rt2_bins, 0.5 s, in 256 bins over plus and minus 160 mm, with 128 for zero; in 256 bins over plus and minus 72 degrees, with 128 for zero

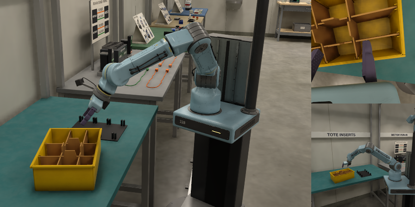R 694 -161 198, 38 -45 -81, -76 -65 0, 72. Camera 1589 809 719, -76 -55 -34, -59 80 3

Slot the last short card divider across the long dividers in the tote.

0 106 133 143 128 128 128 1
